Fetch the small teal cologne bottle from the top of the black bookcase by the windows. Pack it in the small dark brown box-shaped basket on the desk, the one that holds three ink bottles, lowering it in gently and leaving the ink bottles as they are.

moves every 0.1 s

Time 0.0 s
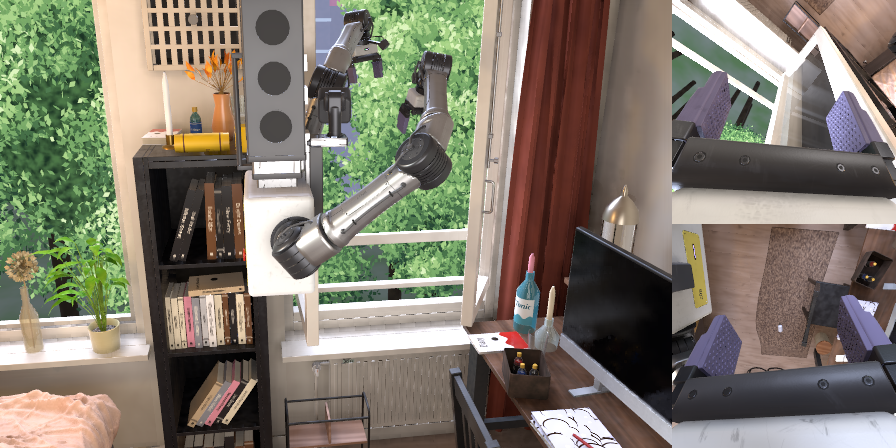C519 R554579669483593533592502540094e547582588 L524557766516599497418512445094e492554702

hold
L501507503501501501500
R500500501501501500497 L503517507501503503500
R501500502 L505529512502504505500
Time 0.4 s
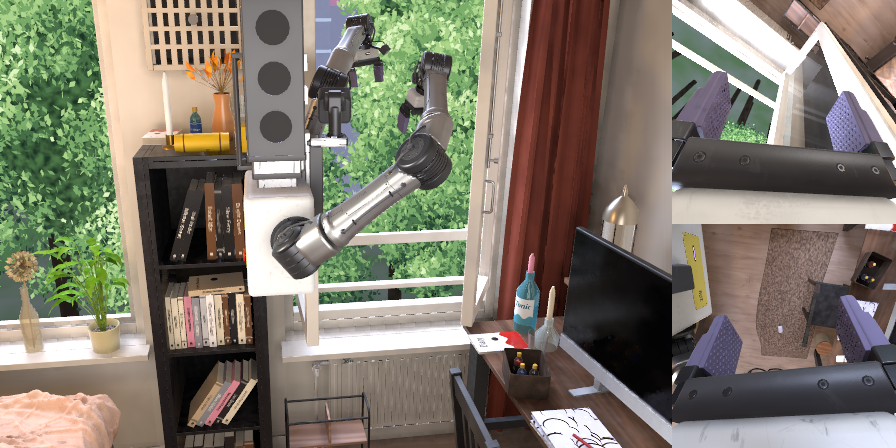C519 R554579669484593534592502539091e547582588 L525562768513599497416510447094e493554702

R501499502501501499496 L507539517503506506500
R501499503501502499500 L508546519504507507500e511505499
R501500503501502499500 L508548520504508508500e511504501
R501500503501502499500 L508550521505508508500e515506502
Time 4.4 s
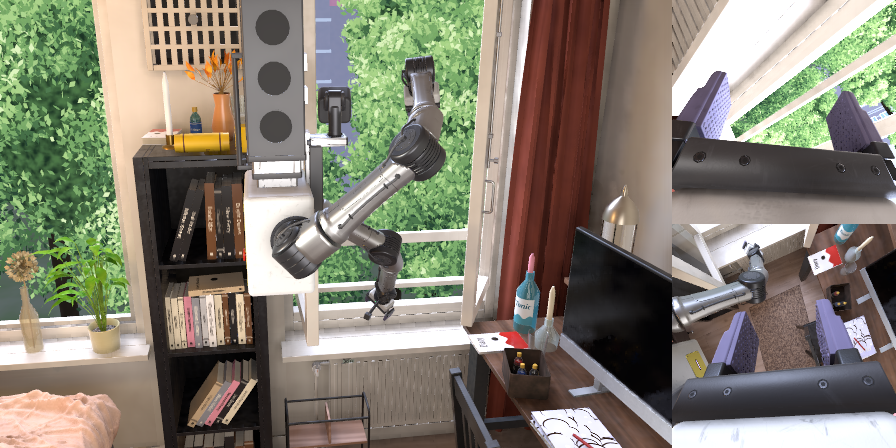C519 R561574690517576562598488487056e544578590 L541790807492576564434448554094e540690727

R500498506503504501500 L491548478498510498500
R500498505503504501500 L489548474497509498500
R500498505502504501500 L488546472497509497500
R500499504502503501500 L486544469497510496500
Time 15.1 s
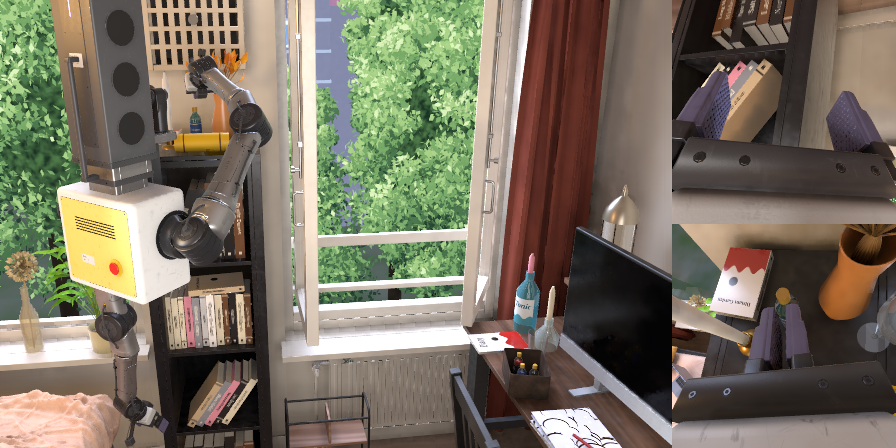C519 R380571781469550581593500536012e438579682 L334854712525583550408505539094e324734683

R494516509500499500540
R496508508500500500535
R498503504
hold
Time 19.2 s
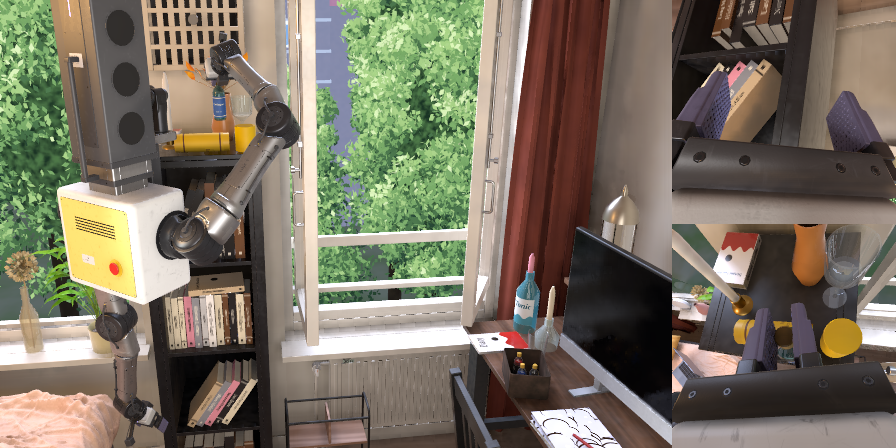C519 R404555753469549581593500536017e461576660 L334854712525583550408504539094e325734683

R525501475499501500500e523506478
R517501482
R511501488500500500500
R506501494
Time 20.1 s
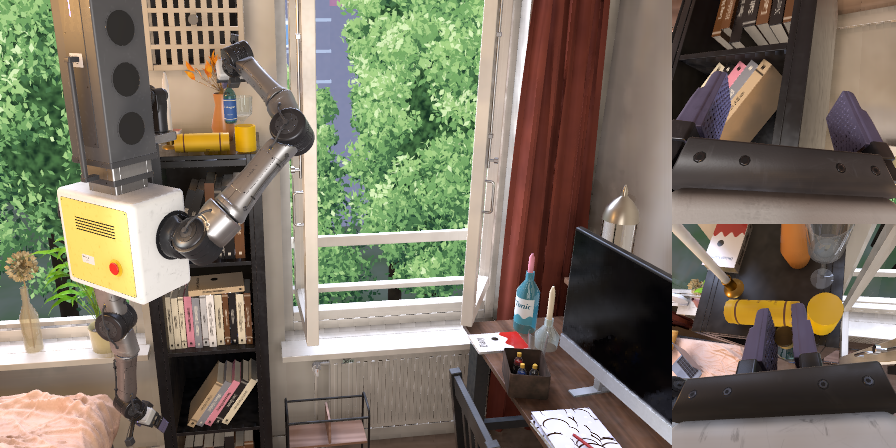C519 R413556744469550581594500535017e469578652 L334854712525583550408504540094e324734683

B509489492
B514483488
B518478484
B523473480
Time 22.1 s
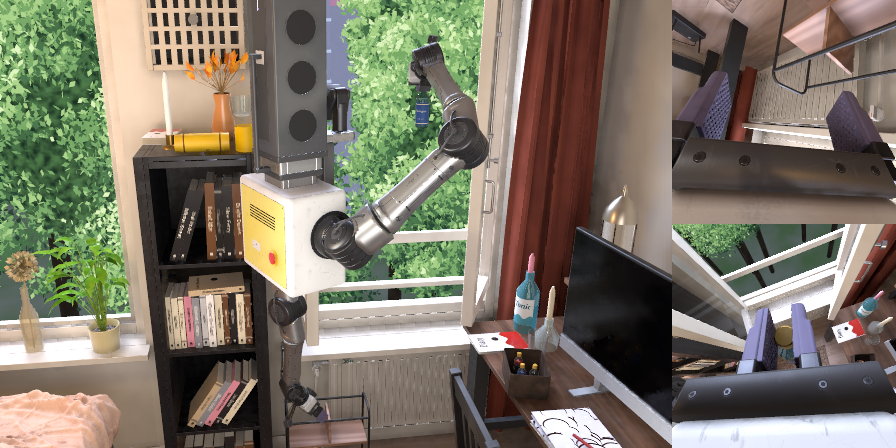C519 R569556721508550586600500490017e578578614 L483854728545583533435504576094e462734707

B545480472
B540483475
B535486478
B529489482
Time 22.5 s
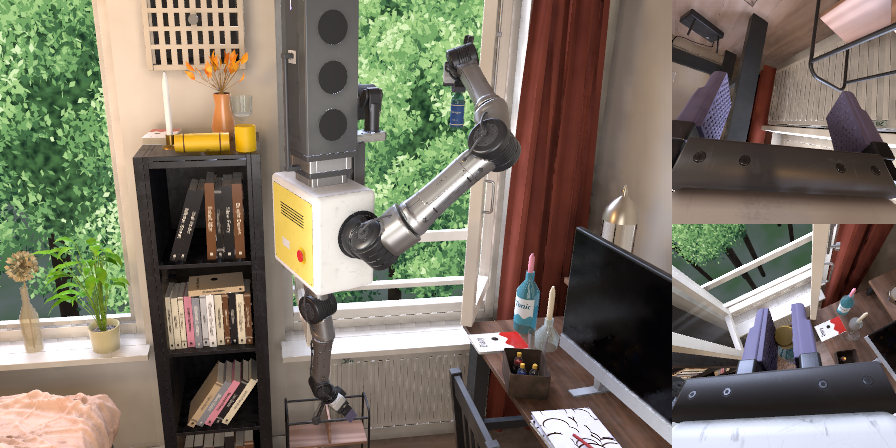C519 R593556716515550586598500482017e594578609 L509854730547583530442504581094e485734710

B522492486
B516495490
B509497494
hold
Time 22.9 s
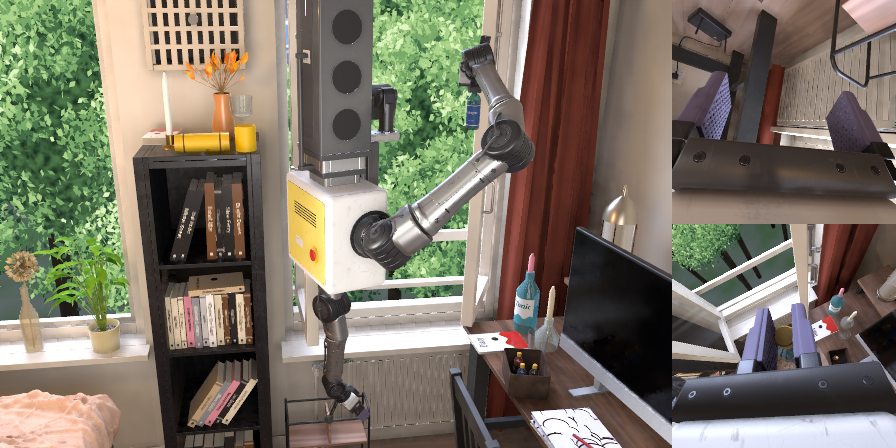C519 R603556714518550585598500479017e600578606 L519854730548583528444504583094e495734711

hold
hold
hold
hold
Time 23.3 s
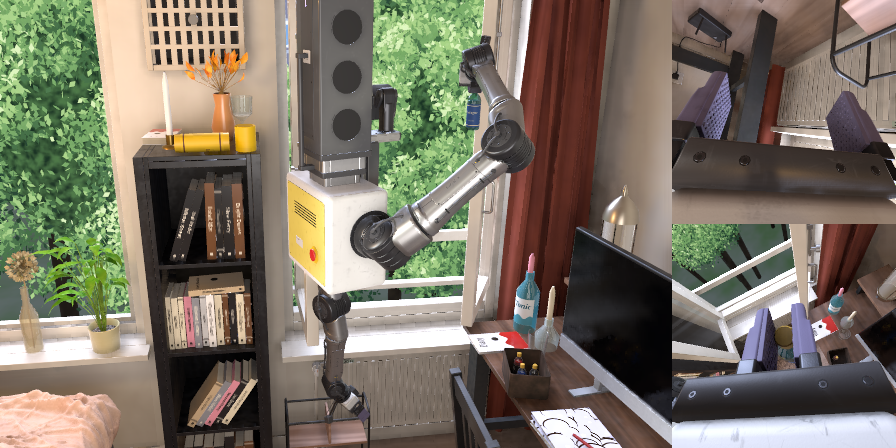C519 R602556714518550585598500479017e600578606 L518854730548583528444504583094e495734711

hold
R506509499
R513519497
R520530496500501500500
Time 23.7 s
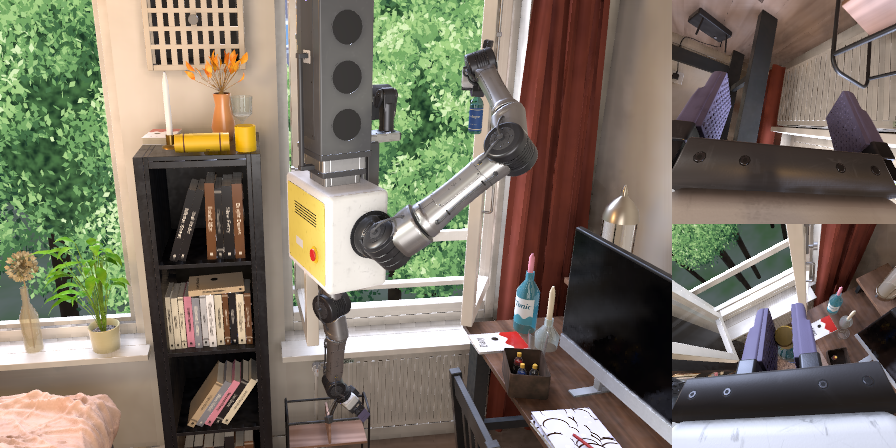C519 R605560713518550585598500479017e602580605 L518854730548583528444504583094e495734711

R523537494
R525544494500501500500
R526546493
R525548493499501500500
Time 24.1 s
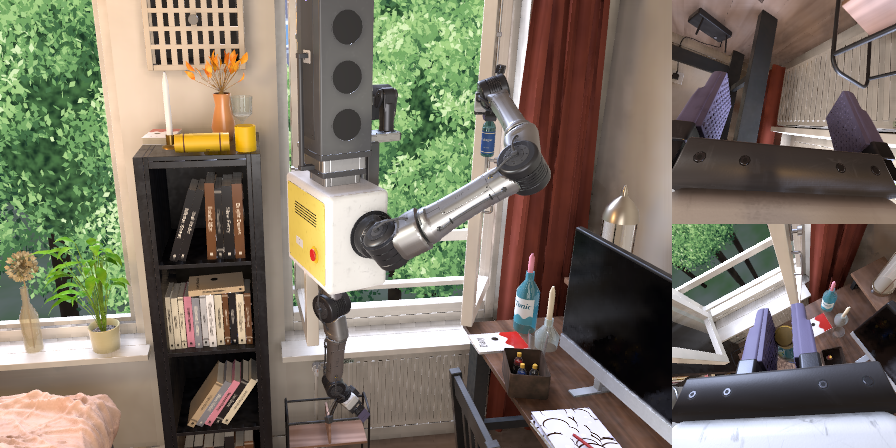C519 R616578711520549585597500477017e609591598 L518854730548583528444504583094e495734711

R523548493e511523483
R522549493500501500500e509522483
R521549493
R519549493500501501500
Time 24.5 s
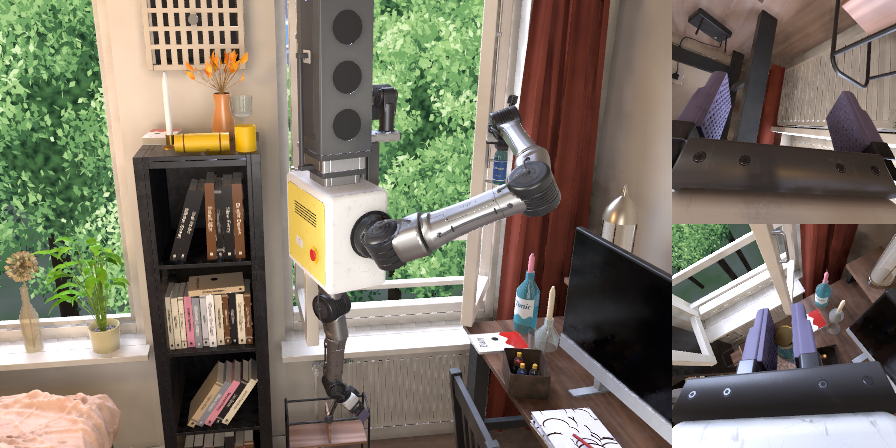C519 R626600708521549584597500476017e614601591 L518854730548583528444504583094e495734711

R518550492
R517550492499501500500
R516551492499502500500e505523488
R514551493e504522489
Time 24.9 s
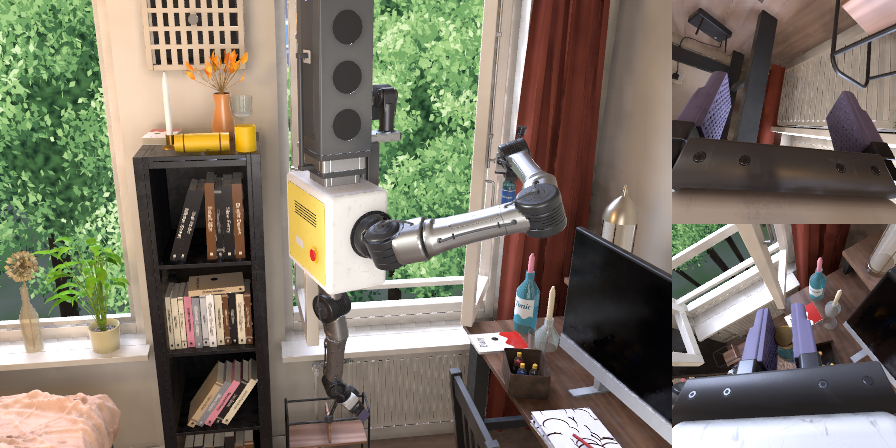C519 R633622704522550584597500474017e617612585 L518854730548583528444504583094e495734710

R514552492500501500500e504524490 Le499500502
R513551492e504525490
R511551492500501500500e504526492
R510552492e503526493 Le499500500
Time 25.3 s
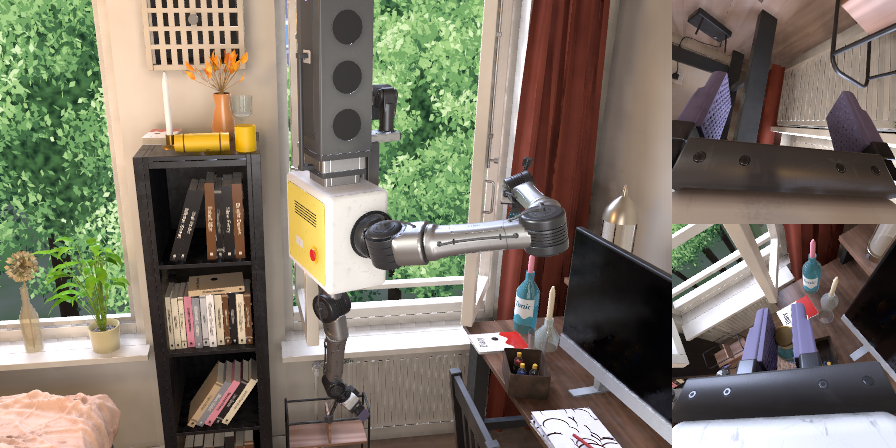C519 R639645701523550583596500473017e619623581 L519854730548583528444504583094e494734711

R509552492500501500500e502526493
R508554492e502528494
R507553492500501500500e501530495
R506553492e500531496
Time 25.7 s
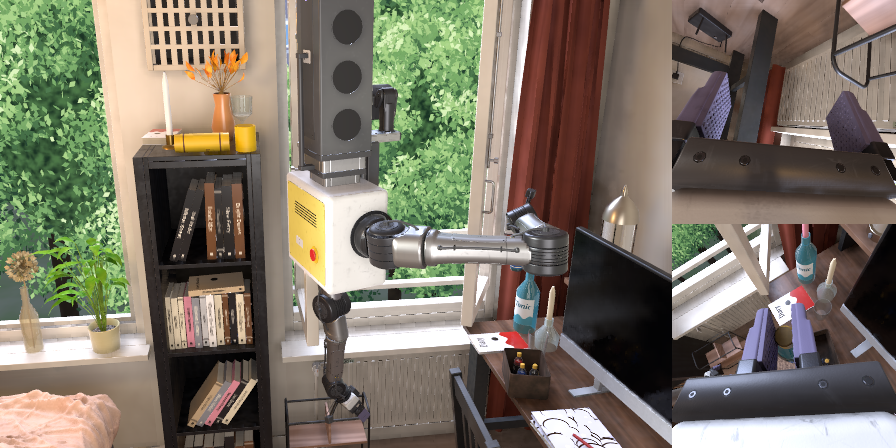C519 R642668698525550583596500472017e619636579 L518854730548583528444504583094e495734711

R506552491500501500500e499532496
R505552491e498533496 Le498500502
R504553492499501500500e497534497
R503553492499502500500e496534499
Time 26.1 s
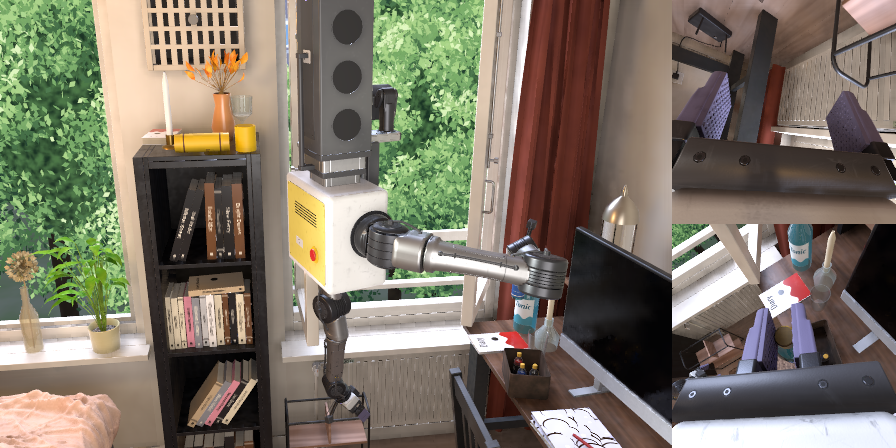C519 R644691694525550583596500471017e619650577 L518854730548583528444504583094e495734710

R502553492e494535498
R501553491e492536498
R500552492500501500500e490538498
R500548492e488538498
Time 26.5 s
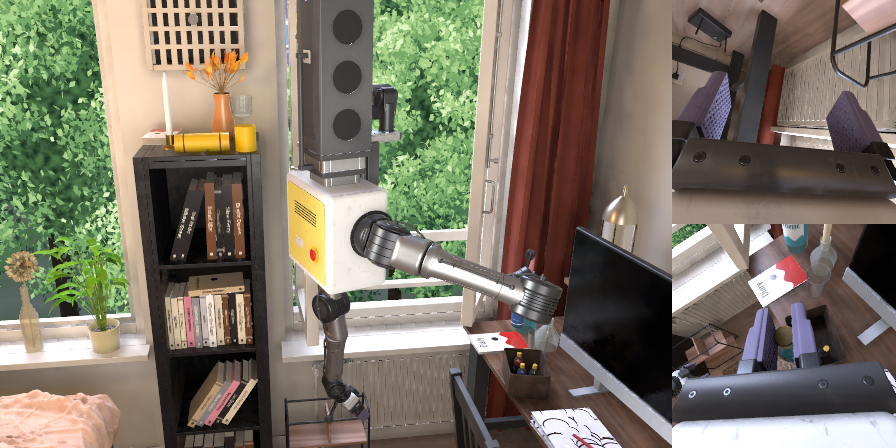C519 R645714691527550582595500469017e615666577 L518854730548583528444504583094e494734711

R499543493e487536499
R500531495e489527499
R499520497500501500500e493517500
R500509498e497507500
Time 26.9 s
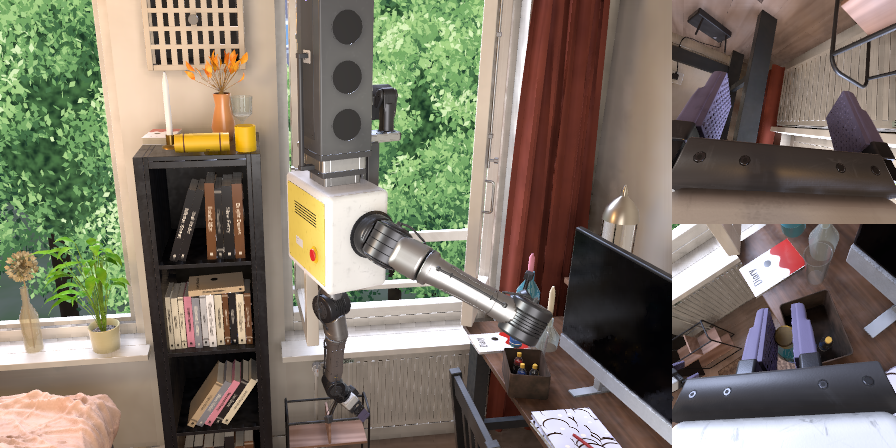C519 R644728688528550582595500468017e611678576 L518854730548583528444504583094e495734711

Re499502500
hold
hold
R509502505
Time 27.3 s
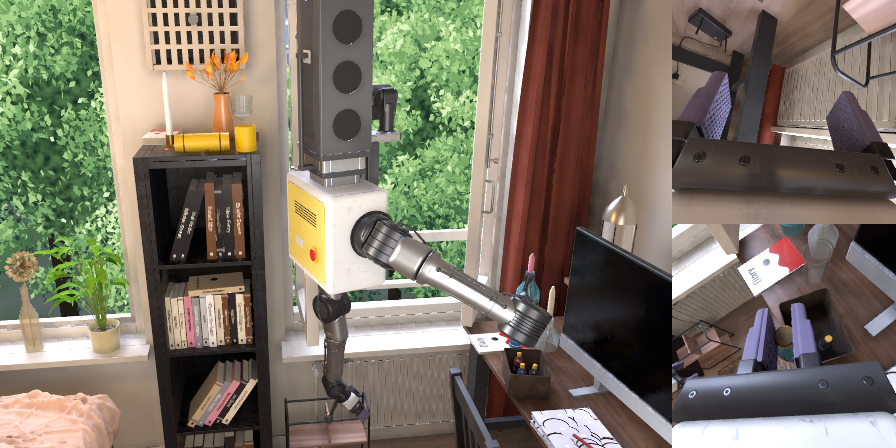C519 R645729688528550582595500468017e611678576 L518854730548583528444504583094e495734711

R519506512
R527509518
R532511521500500500500
R534512522
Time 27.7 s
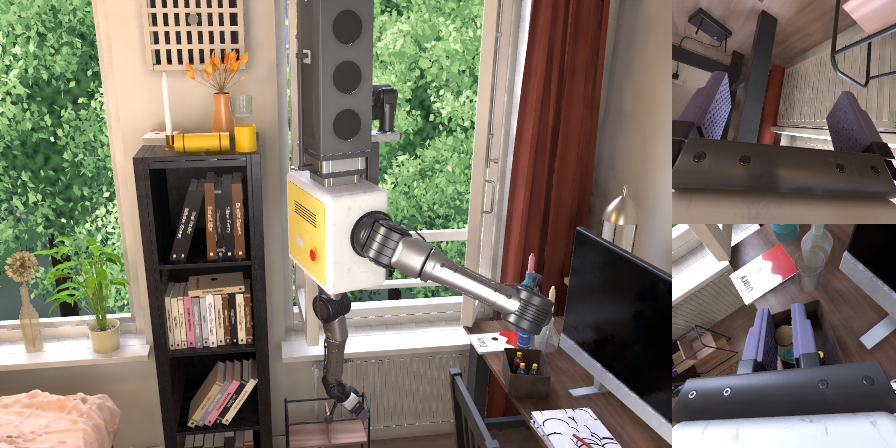C519 R655733695527550582595500468017e616675589 L518854730548583528444504583094e495734711

R533513521500500500500
R524519514
R514524508
R505530502
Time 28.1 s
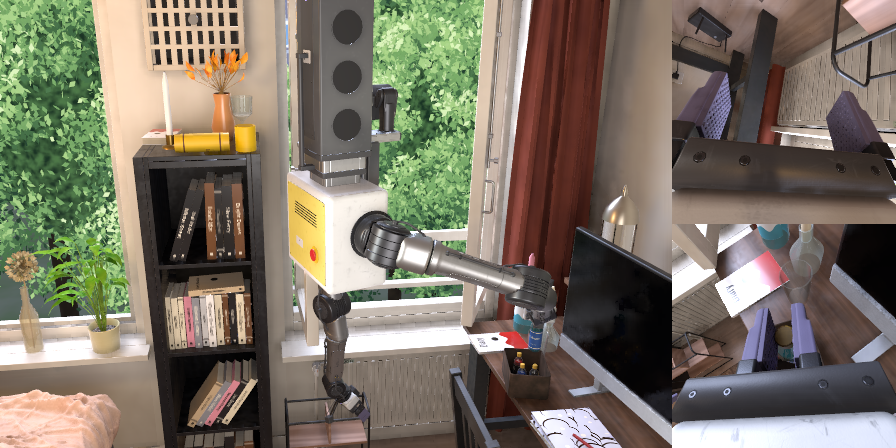C519 R666741702527550583595500469017e620670606 L519854730548583528444504583094e495734711

R501531500
R499532499
R499531500e490523514
R500530500
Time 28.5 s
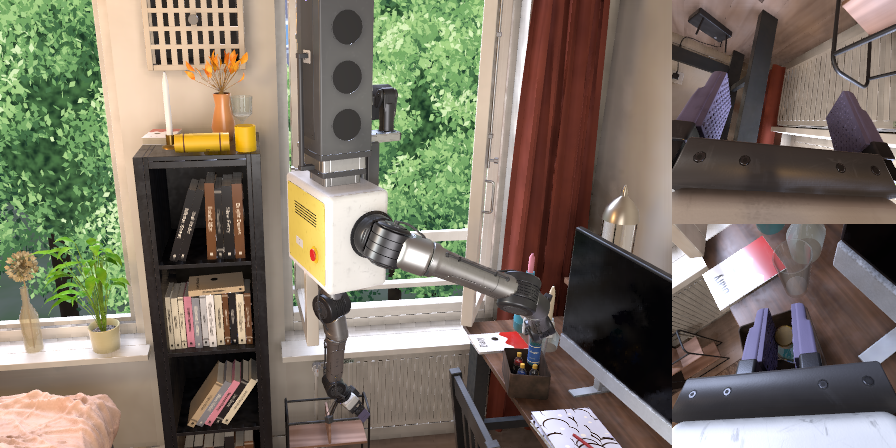C519 R666755702527550582595500468017e617679614 L519854730548583528444505583094e494734711

R500530500
R500526500
R500522500
R501515500
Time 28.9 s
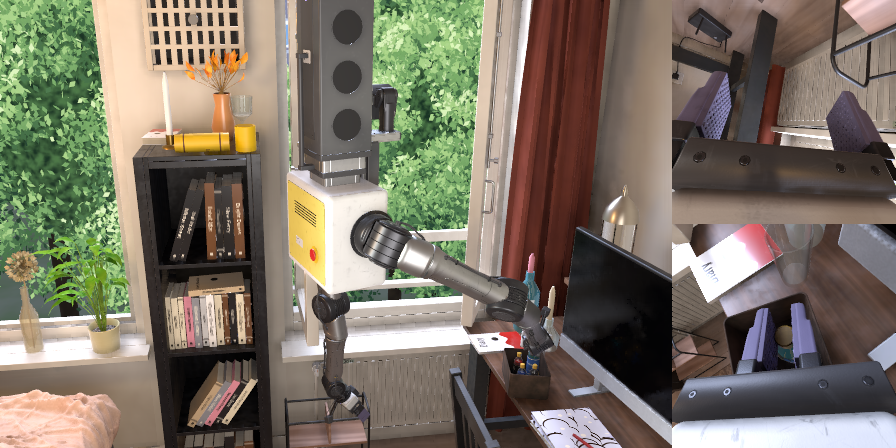C519 R666766702527550582595500468017e612687622 L518854730548583528444504583094e494734711

R500510500
R500506500
R500506499
R500506499
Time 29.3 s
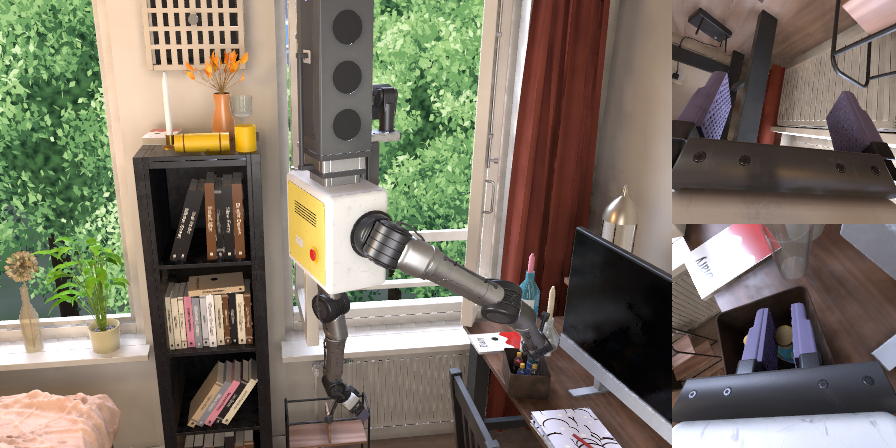C519 R666770702527550582595500468017e610690625 L518854730548583528444504583094e494734711

R501506500
hold
hold
hold
R500502500
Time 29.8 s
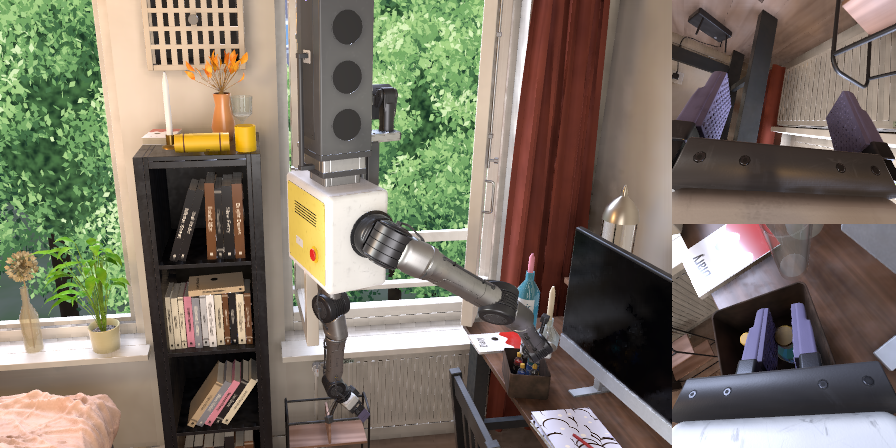C519 R666771702527550582595500468017e609691627 L518854730548583528444504583094e494734711

R500503500
hold
hold
R499504500500500500521
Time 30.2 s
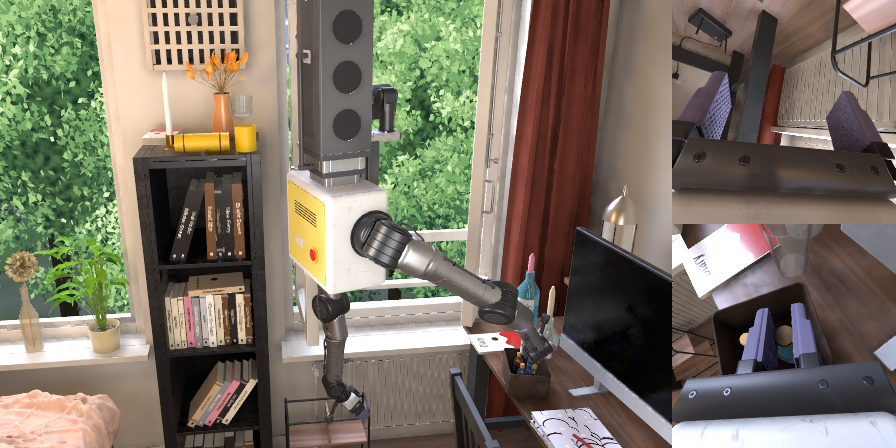C519 R666771702527550582595501468017e609691627 L519854730548583528444504583094e494734711

hold
hold
hold
R499502501500500499500
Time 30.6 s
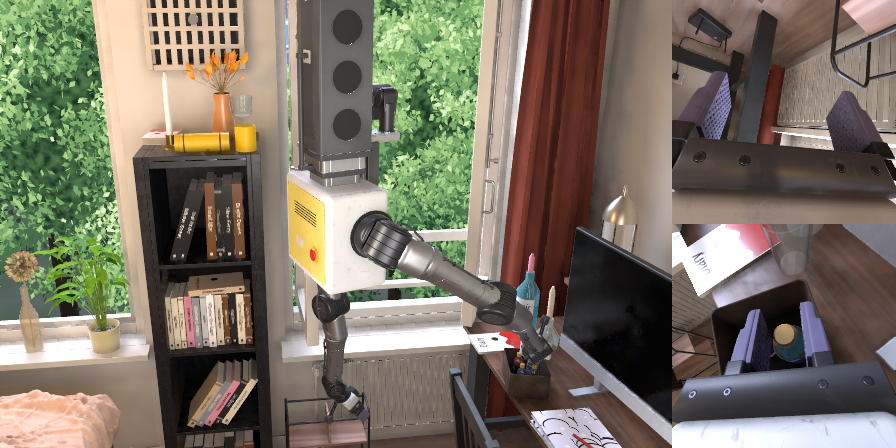C519 R666773702527550582595501468035e608692628 L518854730548583528444504583094e494734711

hold
R500498498500500500520
R498491494
R497481489500500500526
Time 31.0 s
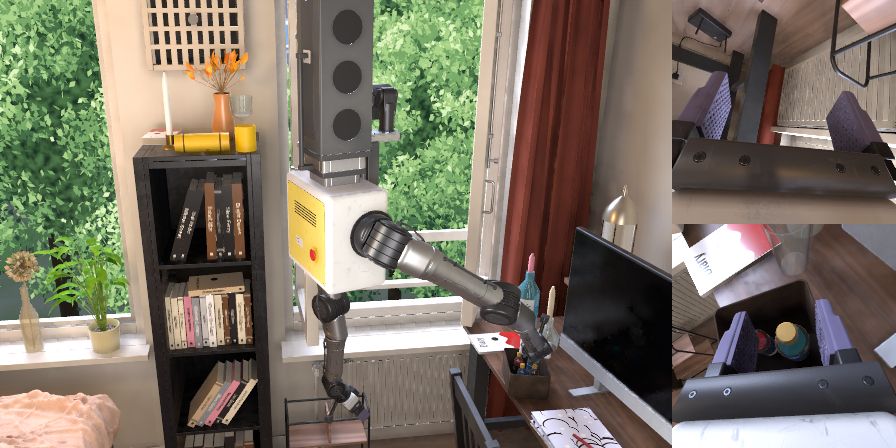C519 R665770701527550582595501468060e610690625 L518854730548583528444504583094e494734711

R496471481
R492464475500500500524
R490459471
R489459469500499500512
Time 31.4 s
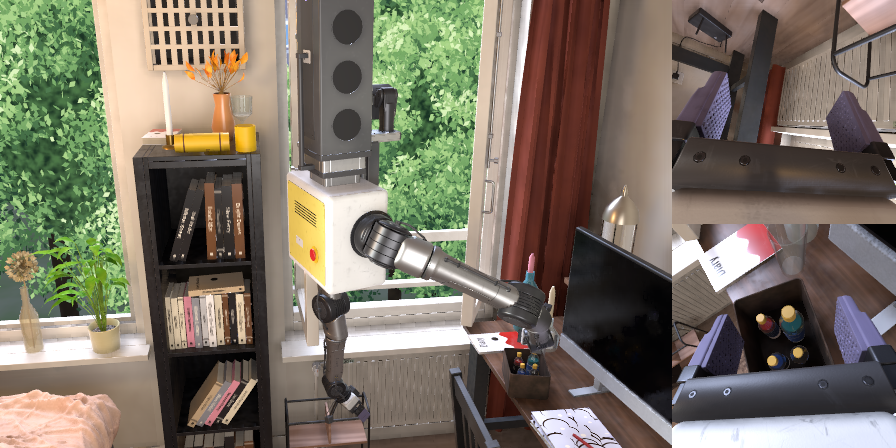C519 R662754690528550582595500468093e616680601 L519854730548583528444505583094e494734711

R490462471
R491468473
R493476480
R495485487
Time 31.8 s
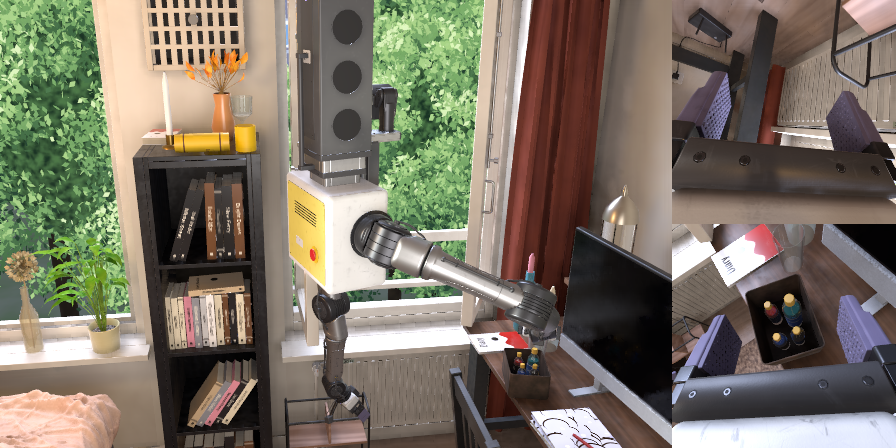C519 R659742679527550582595500468093e616671583 L519854730548583528444505583094e494734711

R497493495
hold
hold
hold
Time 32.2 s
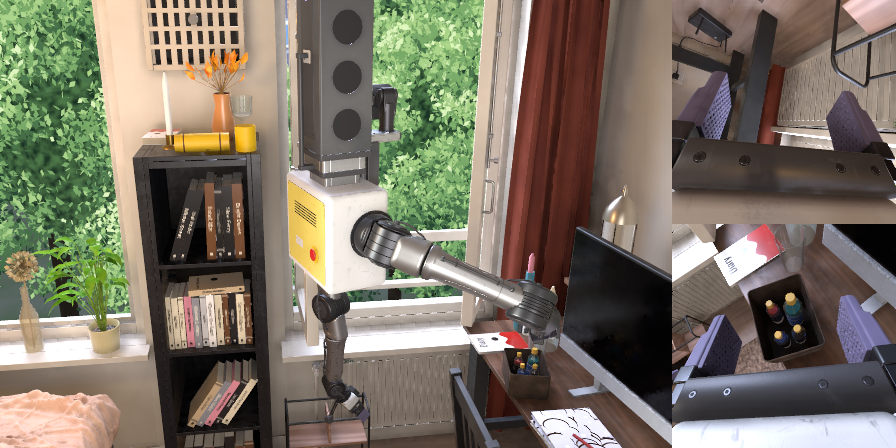C519 R658741679527550582595500468093e616670581 L518854730548583528444504583094e494734711

hold
hold
hold
hold
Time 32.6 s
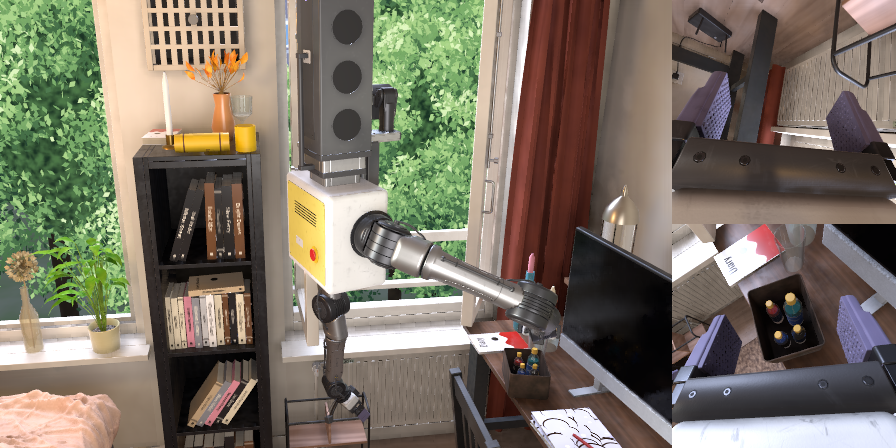C519 R658741679527550582595500469093e616670581 L518854730548583528444504583094e494734711

hold
hold
hold
hold
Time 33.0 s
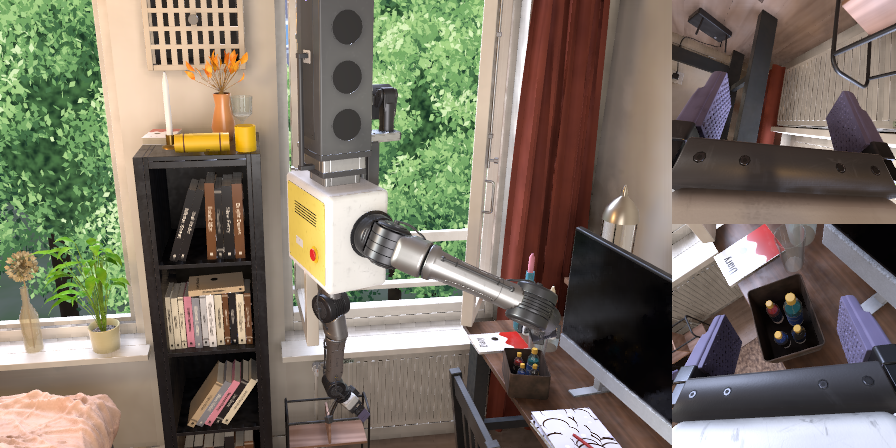C519 R658741679527550582595500469093e616670581 L518854730548583528444504583094e494734711

done
